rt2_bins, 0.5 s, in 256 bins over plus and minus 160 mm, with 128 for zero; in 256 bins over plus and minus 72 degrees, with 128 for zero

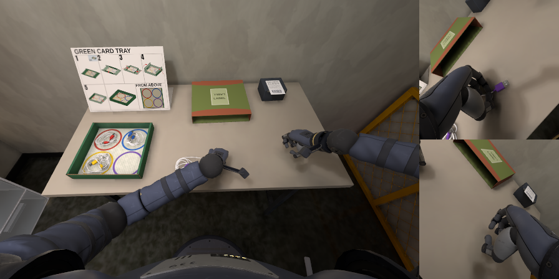R 493 -320 868, 0 0 -100, 93 37 0, 6, tips 17 32 106, 18 62 108, 7 43 74, -10 40 66, -21 39 59. L 455 -49 799, 0 0 -100, -96 29 0, 0, tips 17 -40 107, 19 -53 108, 7 -44 65, -10 -41 59, -22 -40 53. Base. Head 0 54. Camera 123 -1 1461, 58 0 -81, 0 -100 0

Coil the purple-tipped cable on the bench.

0 128 128 128 128 128 128 239 128 128 128 128 128 128 128 128 128 128 128 128 128 128 128 96 152 134 128 128 42 255 128 128 128 128 128 128 128 127 128 127 127 127 128 128 128 128 128 128 128 128
